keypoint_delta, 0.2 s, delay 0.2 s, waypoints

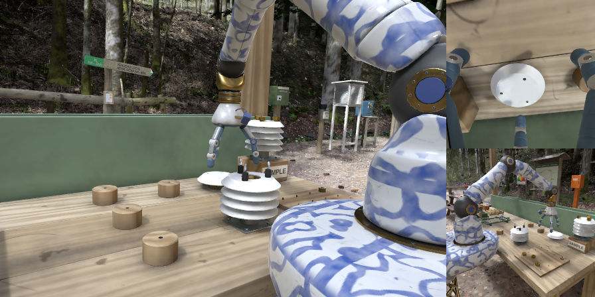R 18 165 866, 0 100 0, -100 0 6, 138, tips 0 -78 147, 66 38 147, -66 38 147. Camera 266, 1 16 99, 100 -4 0

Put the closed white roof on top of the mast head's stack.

R480536549495500500505500504t500500500i500500500m501500500
